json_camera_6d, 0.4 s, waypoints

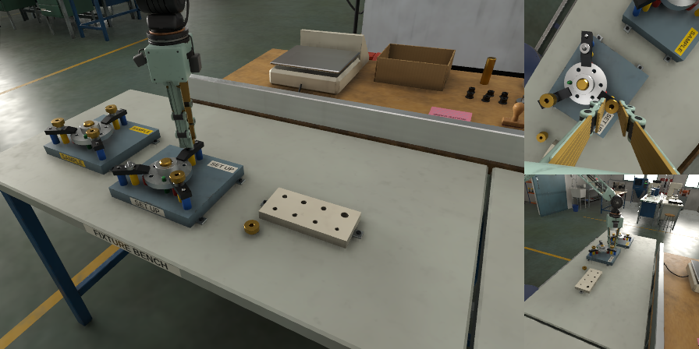R -195 -103 946, 4 81 58, 4 -58 81, 32. Base. Camera 579, -5 -81 -58
{"arm": {"position": [-0.195, -0.103, 0.946], "rotation": [-0.998, 0.010, 0.061, 0.044, -0.582, 0.812], "gripper": 0.032}, "base": [0.000, 0.000, 0.000]}

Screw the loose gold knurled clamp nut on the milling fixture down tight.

{"arm": {"position": [-0.195, -0.104, 0.946], "rotation": [-0.747, -0.360, 0.558, 0.663, -0.460, 0.590], "gripper": 0.019}, "base": [0.000, 0.000, 0.000]}
